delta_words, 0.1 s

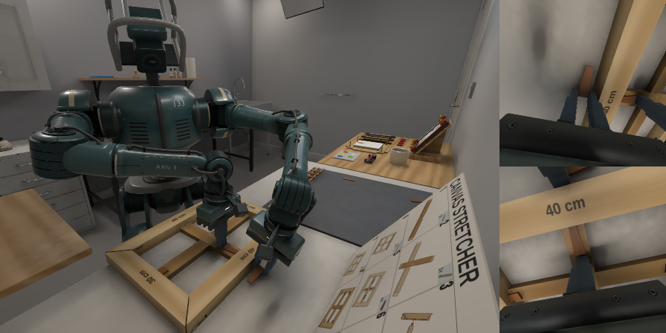R -73 394 497, 0 100 0, -60 0 -80, 0. L 30 400 421, -24 96 17, -77 -29 57, 18. Base. Camera 422, 0 35 94, 100 0 0

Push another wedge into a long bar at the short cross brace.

R right 2 down 2 near 1 tipaway 0 L left 1 cw 1 close 18 B500500500
